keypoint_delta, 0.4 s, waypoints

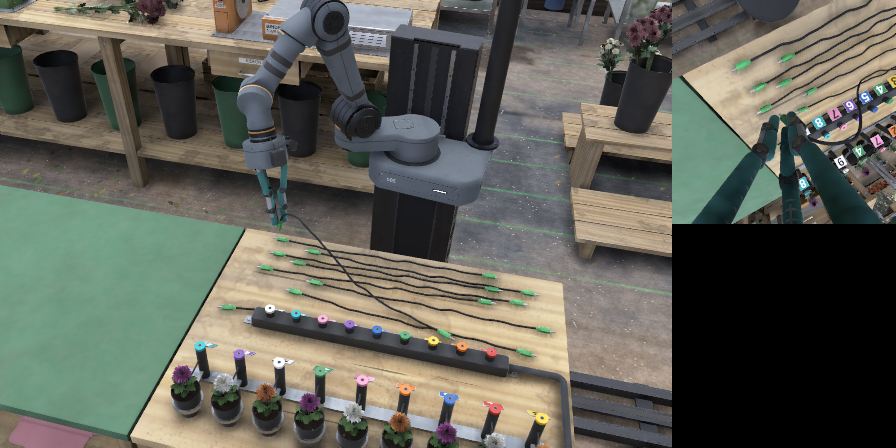R -124 913 1142, 15 94 -30, 99 -12 11, 15. Base. Camera 1861, 1 63 78, 100 -2 0

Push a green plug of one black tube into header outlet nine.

R506519367501479456470479439 B500500500
